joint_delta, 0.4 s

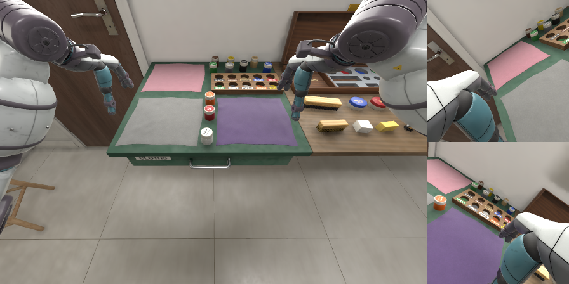R joints 94 57 -43 131 -125 98 -123, 657 -222 919, 0 0 -100, 100 0 0, 119, tips 21 -14 152, 30 130 154, 6 130 155. L joints 72 47 -12 123 46 -103 32, 698 321 896, 0 0 -100, -100 0 0, 119, tips 21 13 152, 30 -130 154, 6 -130 154. Torso joints 274. Base. Camera 255 1 1216, 62 1 -79, 2 -100 0

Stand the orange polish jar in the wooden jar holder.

R522448474481469536532477t500515502i500485501m500484500 B500500500
